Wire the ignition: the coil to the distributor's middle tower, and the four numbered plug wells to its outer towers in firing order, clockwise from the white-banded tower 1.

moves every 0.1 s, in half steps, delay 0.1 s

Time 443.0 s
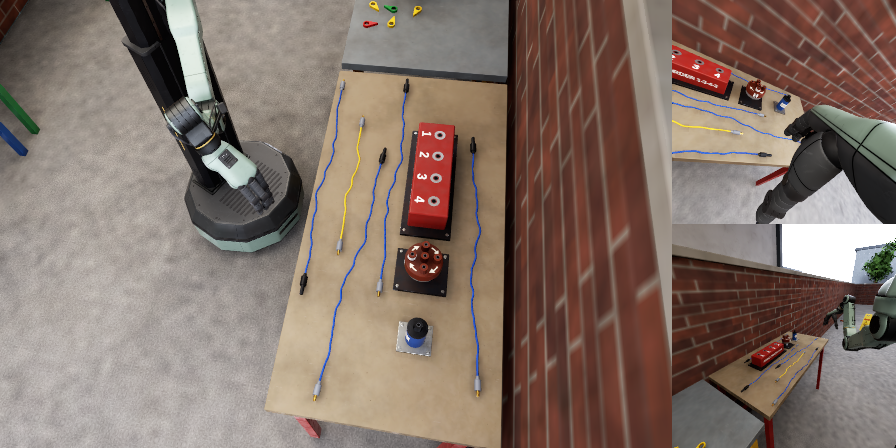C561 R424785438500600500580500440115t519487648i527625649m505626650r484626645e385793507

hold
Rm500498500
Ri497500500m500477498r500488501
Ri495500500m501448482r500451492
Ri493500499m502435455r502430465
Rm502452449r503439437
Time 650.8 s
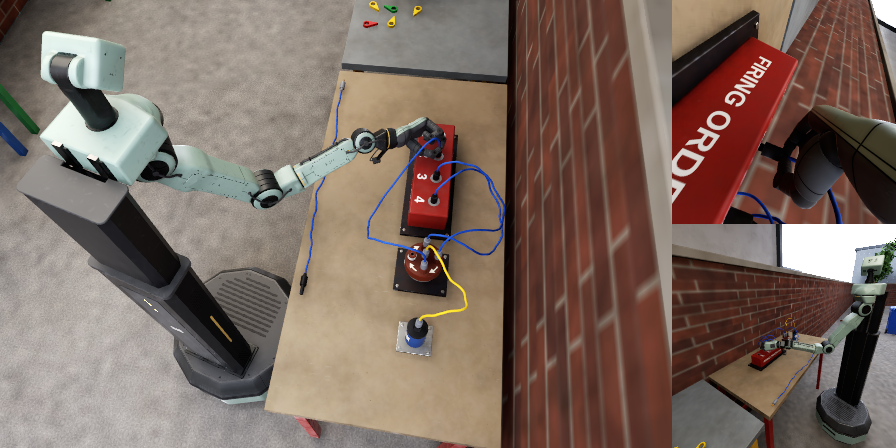C561 R565833500586521453550492586000t522545627i525565630m508554576r486552568e425827464

R498538500
R498542502
R500544500
R500544500497502505500
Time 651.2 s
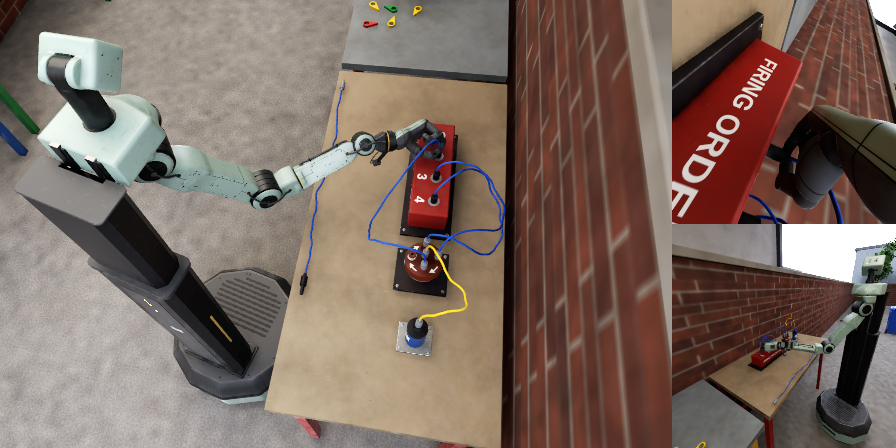C561 R566834500586520453549491586000t519545627i525566630m508554576r486552568e425827464

hold
hold
hold
R498518502
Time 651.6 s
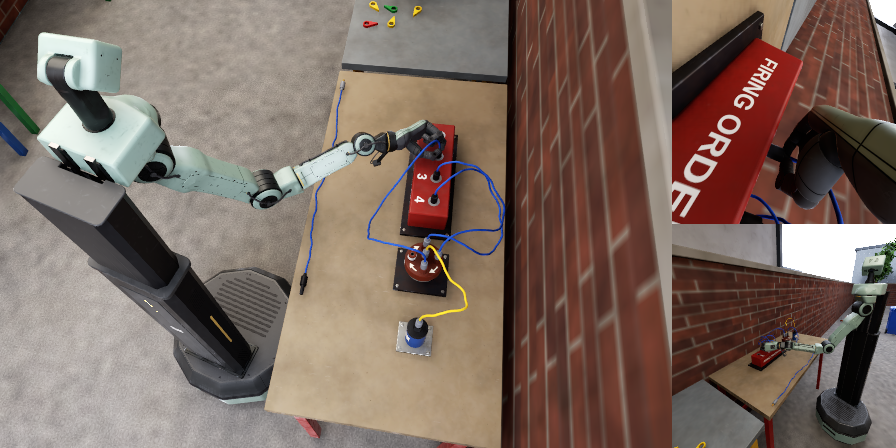C561 R566835500586520453550490586000t519545627i525566630m508554576r486552568e425827464

R500498500
R500494502
R498494502
hold
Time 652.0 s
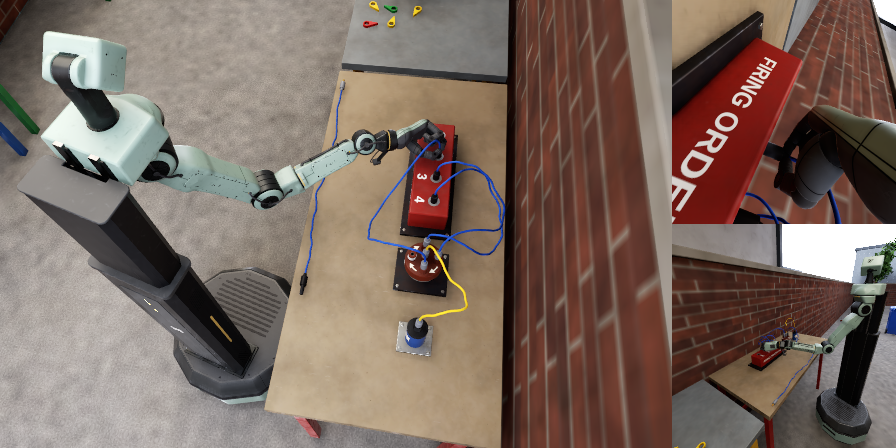C561 R566834499585521452550493586000t522546626i525565631m508554576r486552568e425827464

Ri507470476
Rt505527483i507473476
Rt506528481i507473476
R488500516
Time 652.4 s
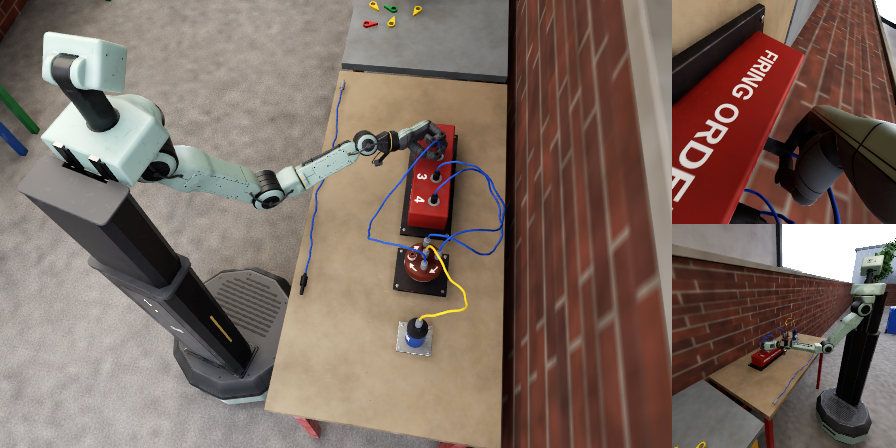C561 R567834498585521452551493586000t522550626i526559630m508554576r486552568e425827464

Rt506529480
Ri508472474
R490500514
Ri508471473
R492500511t507527481i507473475
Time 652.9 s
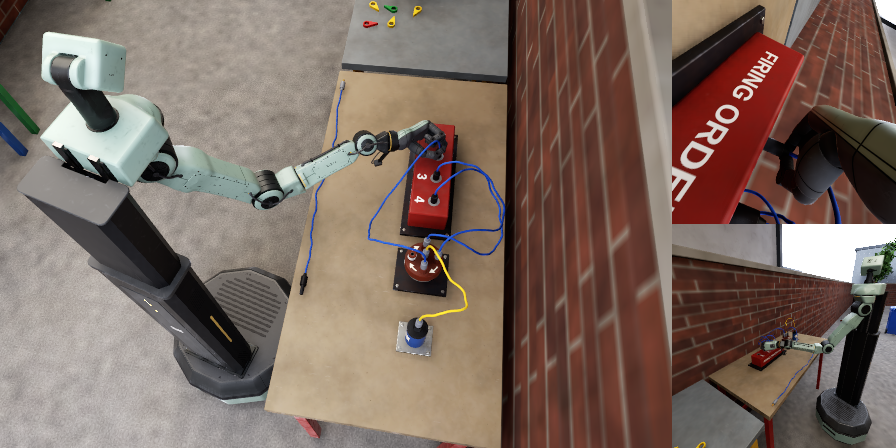C561 R567834498585521452550493586000t521550627i525560631m508554576r486552568e425827464

R495502507t505514490i504486486m500500502r500498504
R497502505t503495500i500507497m500498509r500497508
R497502505t502484504i498518500m500499508r500499508
R495504507t502482505m500499506r500499507
R495508507500500502500t500486502i498513501m499501509r500499505
